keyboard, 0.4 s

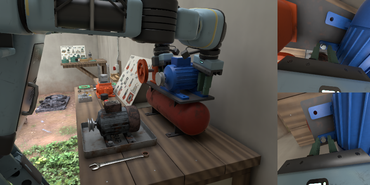R 234 189 718, -5 99 15, -30 -16 94, 25. L 106 189 856, 6 99 -16, 35 -17 -92, 25. Base. Camera 378, -1 26 97, 100 2 0

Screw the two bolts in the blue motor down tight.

R> i1 q13 l2 L> k1 q12 j2
